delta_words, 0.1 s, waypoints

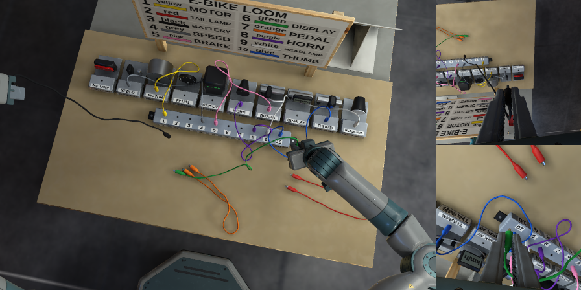R 238 1353 300, -11 92 38, -96 0 -28, 12. L -399 786 282, 3 97 26, -99 0 12, 12. Base. Camera 2308, -1 98 22, 100 1 0

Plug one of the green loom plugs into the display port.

R right 17 down 3 away 97 tipaway 12 cw 21 tipleft 1 close 12 L right 1 close 12 B500501500
